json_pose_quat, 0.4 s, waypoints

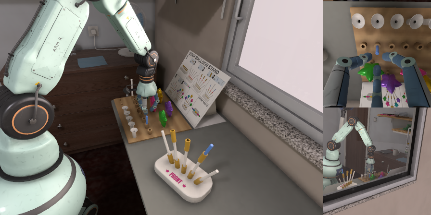R 430 -17 116, 0 0 -100, 87 50 -1, 25, tips 0 -21 147, 18 11 147, -18 10 147. Base. Camera -148 -546 652, 66 51 -56, 62 -78 3
{"arm": {"position": [0.430, -0.017, 0.116], "rotation": [0.001, -0.501, -0.865, 0.002], "gripper": 0.025, "thumb": [0.000, -0.021, 0.147], "index": [0.018, 0.011, 0.147], "middle": [-0.018, 0.010, 0.147]}, "base": [0.000, 0.000, 0.000]}

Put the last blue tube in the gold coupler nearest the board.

{"arm": {"position": [0.431, -0.016, 0.063], "rotation": [0.001, -0.504, -0.864, 0.002], "gripper": 0.026}}
